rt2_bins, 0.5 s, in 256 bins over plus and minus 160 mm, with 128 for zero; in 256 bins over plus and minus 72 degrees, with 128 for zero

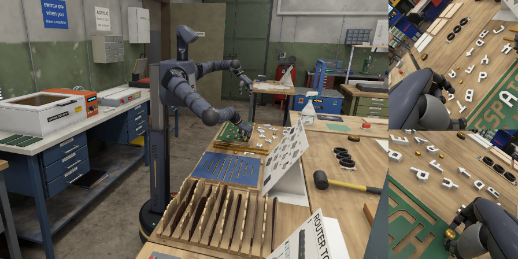R 474 13 41, -2 20 -98, 97 24 3, 8, tips 15 31 124, 15 62 125, 6 45 62, -10 43 56, -22 41 51. L 425 292 273, 0 0 -100, -95 30 0, 31, tips 15 -15 125, 15 -79 126, 6 -44 74, -10 -40 66, -22 -39 60. Base. Camera 620 -1650 653, -27 91 -32, 96 29 2

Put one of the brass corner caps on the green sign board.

0 128 128 134 128 128 128 214 127 117 130 127 138 130 128 128 128 128 128 128 128 128 128 128 128 128 128 128 128 172 128 128 128 128 128 128 128 128 128 128 128 128 128 128 128 128 128 128
